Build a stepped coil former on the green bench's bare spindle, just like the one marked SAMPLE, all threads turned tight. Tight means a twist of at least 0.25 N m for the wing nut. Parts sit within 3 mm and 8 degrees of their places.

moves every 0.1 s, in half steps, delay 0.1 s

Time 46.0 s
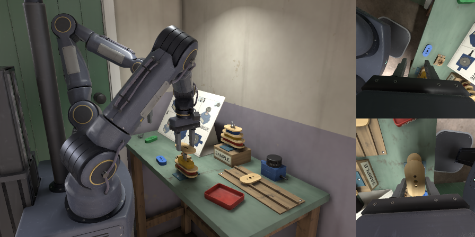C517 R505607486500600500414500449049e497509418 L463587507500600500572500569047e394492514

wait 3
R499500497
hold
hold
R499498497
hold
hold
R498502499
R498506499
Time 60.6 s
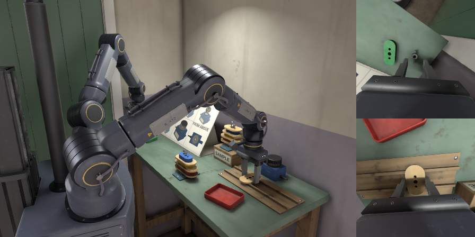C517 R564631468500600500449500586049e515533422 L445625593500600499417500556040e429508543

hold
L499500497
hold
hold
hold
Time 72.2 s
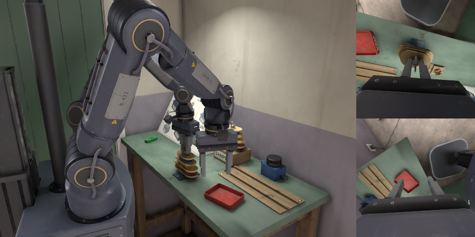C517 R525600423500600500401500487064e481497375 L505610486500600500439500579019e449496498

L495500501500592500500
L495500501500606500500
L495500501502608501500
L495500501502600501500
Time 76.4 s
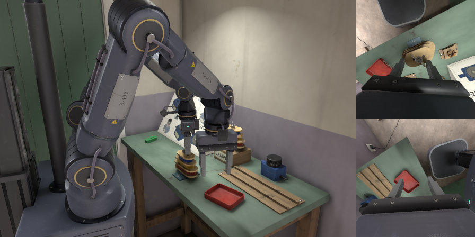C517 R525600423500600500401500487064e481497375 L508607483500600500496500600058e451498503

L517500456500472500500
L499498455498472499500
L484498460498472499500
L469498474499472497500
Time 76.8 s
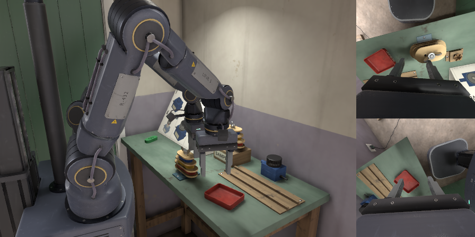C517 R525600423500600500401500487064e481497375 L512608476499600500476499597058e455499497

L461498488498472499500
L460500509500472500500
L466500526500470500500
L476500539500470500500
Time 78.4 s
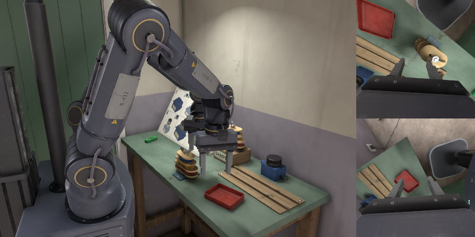C517 R525600423500600500401500487064e481497375 L518608481500600500413500550058e457500490

L459498487500472500500
L454500507500470500500
L458500524500472500500
L463500538500472500500
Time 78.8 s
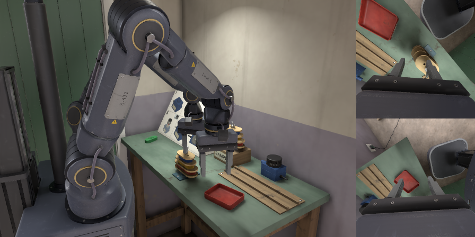C517 R525600423500600500401500487064e481497375 L511608478500600500405500532057e453497488

L477500549500472500500
L495500555500470500500
L512500554500472500500
L527498544500472500500
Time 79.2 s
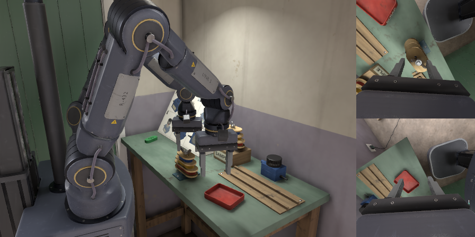C517 R525600423500600500401500487064e481497375 L507608486501600500401501512057e449496490

L538498530500472500500
L544500512500472500500
L542500497500472500500
L534500483501472498500
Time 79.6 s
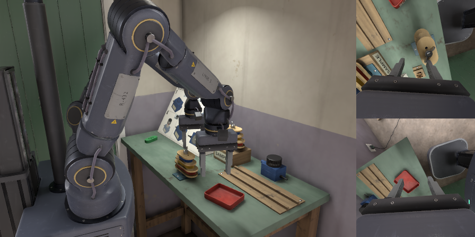C517 R525600423500600500401500487064e481497375 L514608493500600499400500491058e454498491

L521498468501472498500
L502498462501472498500
L486498461500472500500
L469500470500472500500
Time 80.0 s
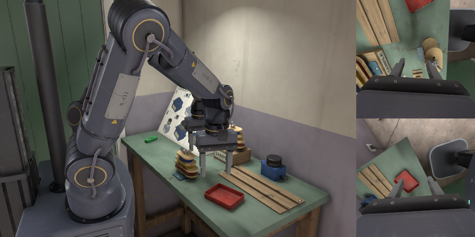C517 R525600423500600500401500487064e481497375 L519608488500600500404500472058e457500485

L457500481500476500500
L451500496498484499500
L451500508
L458500526
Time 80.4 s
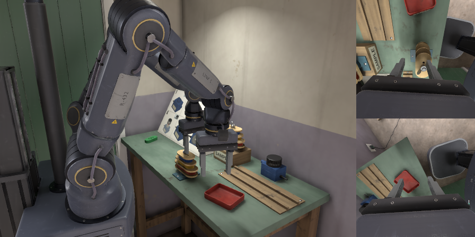C517 R525600423500600500401500487064e481497375 L512608484501600500410501457057e453498482

L470500538
L489500545
L506498541
L511498525
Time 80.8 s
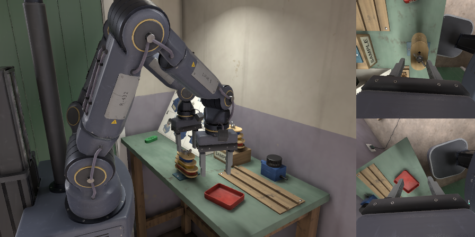C517 R525600423500600500401500487064e481497375 L506608490500600499410500456058e449496486

L503500507
L488502474
L476506451
L478510459
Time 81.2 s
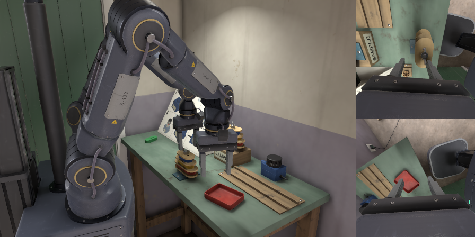C517 R525600423500600500401500487064e481497375 L507609492500600499410500456058e450496486

L489512484
L497508498
hold
hold
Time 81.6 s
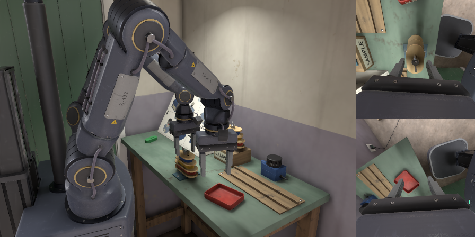C517 R525600423500600500401500487064e481497375 L504611486500600500410500456058e450496484

L497500501500500500460
L497500501500500500460
L499500502500500500460
hold
L498498499500500500460
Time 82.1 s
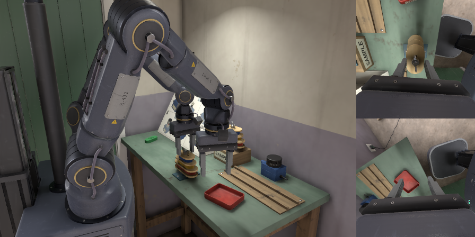C517 R525600423500600500401500487064e481497375 L504611486500600500410500456040e450496484

L498498499500500500467
hold
hold
hold
hold
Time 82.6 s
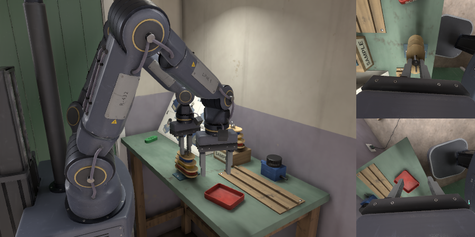C517 R525600423500600500401500487064e481497375 L505611486500600500410500456019e450496484

hold
hold
L497498498500508500500
L497498498500540500500
L497498498500576500500
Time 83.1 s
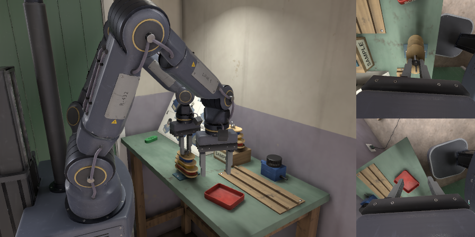C517 R525600423500600500401500487064e481497375 L505611486500600500408500460018e450496484

L497498498500598500500
L496498500500604500500
L496498500499602502500
L495498501499604502500
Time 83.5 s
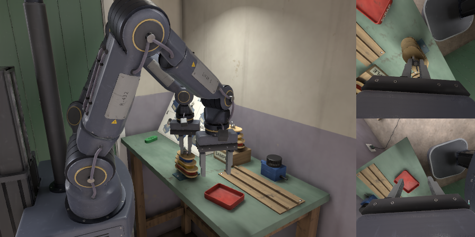C517 R525600423500600500401500487064e481497375 L505611486501600500403501526018e450496490

L495498501499602502500
L495498501500600500500
L495498501500586500500
L495498501502570501500
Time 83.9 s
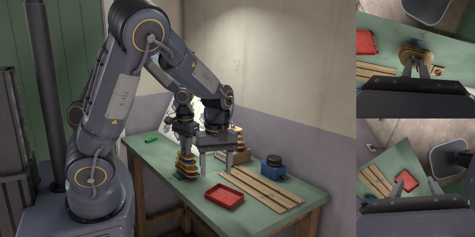C517 R525600423500600500401500487064e481497375 L505611486501600500442501582017e450497498

L495498501501560503500
L493498503501558503500
L493498503500558500500
L493498503500558500500
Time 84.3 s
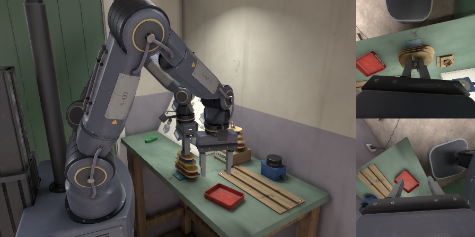C517 R525600423500600500401500487064e481497375 L505611486500600500480500598018e451498502

L495498504502544501500
L496498502502530501500
L496498502500524500500
L496498502500522500500
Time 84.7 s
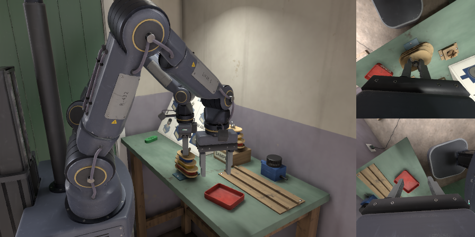C517 R525600423500600500401500487064e481497375 L505611486500600500507500600019e451498505

L496498502500522500500
L496498502500522500500
L497498501500500500500
L497498501500492500500
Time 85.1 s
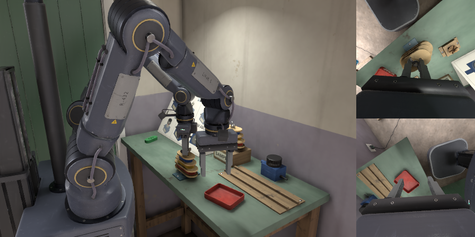C517 R525600423500600500401500487064e481497375 L505611486500600500519500598019e451498506

hold
hold
hold
L497498501500500500531
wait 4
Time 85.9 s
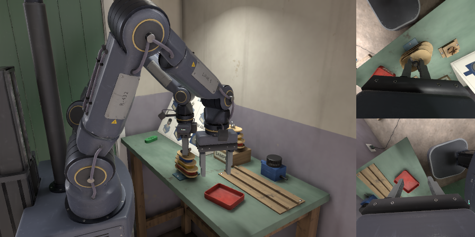C517 R525600423500600500401500487064e481497375 L505611486500600500514500599018e451498506

hold
hold
hold
hold
L498482499
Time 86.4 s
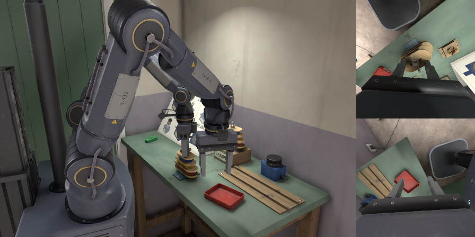C517 R525600423500600500401500487064e481497375 L505611486500600500515500599049e451498506

L498458499
L498430499
L497412501
L490408497
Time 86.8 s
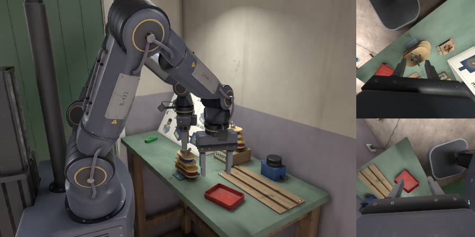C517 R525600423500600500401500487064e481497375 L505601486501600500514500599049e446496506

L482410491
L472428485
L465448481
L470470484
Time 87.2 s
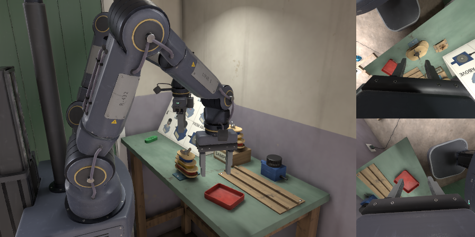C517 R525600423500600500401500487064e481497375 L501585484501600500515500599049e435492508

hold
hold
hold
hold
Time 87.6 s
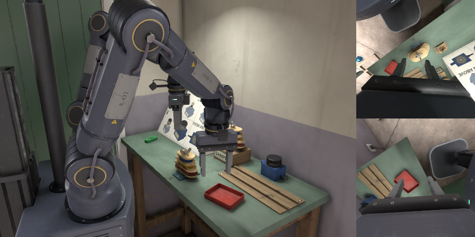C517 R525600423500600500401500487064e481497375 L498582482500600500515500599049e431491508

hold
hold
hold
hold
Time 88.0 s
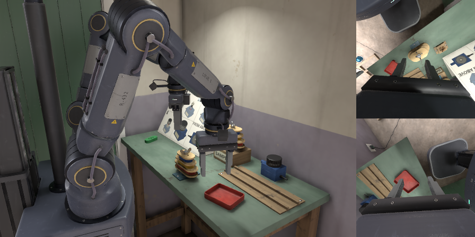C517 R525600423500600500401500487064e481497375 L498582482500600500515500599049e431491508

hold
hold
hold
hold
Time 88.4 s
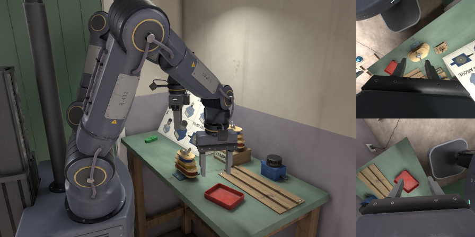C517 R525600423500600500401500487064e481497375 L498582482500600500515500599049e431491508

done
